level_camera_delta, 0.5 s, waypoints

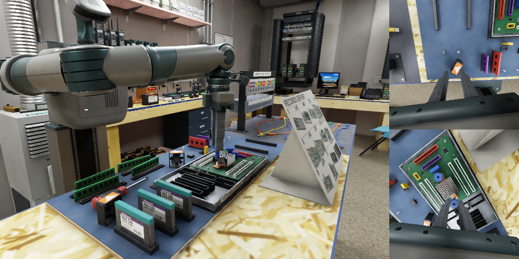R 70 219 674, 0 100 0, 22 0 -97, 23. L 99 208 1055, 0 100 0, -50 0 -87, 32. Camera 325, 0 24 97, 100 0 0

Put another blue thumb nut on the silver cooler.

R500524500500501500477 L500500500500500500500
